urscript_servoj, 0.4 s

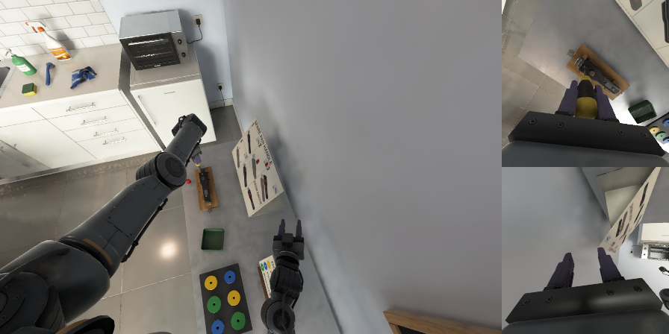R joints -16 6 -42 109 34 -27 -28, 437 -14 299, 87 19 -46, -35 89 -29, 46. L joints 54 12 50 21 61 -52 66, 541 513 192, -2 -1 -100, -31 -95 1, 30. Torso joints 746. Base. Camera 218 32 1013, 44 24 -87, 48 -88 0
servoj([-0.2775, 0.0973, -0.7413, 1.9109, 0.5876, -0.4731, -0.4866]) # right
rq_move(131) # right
servoj([0.9405, 0.2145, 0.8644, 0.3651, 1.0637, -0.9082, 1.1545]) # left
rq_move(174) # left
set_torso([0.746])
set_base([0.000, 0.000, 0.0000])

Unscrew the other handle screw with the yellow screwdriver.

servoj([0.9513, 0.2223, 0.8561, 0.3511, 1.0752, -0.9159, 1.1583]) # left
rq_move(254) # left
set_base([0.000, 0.000, 0.0001])
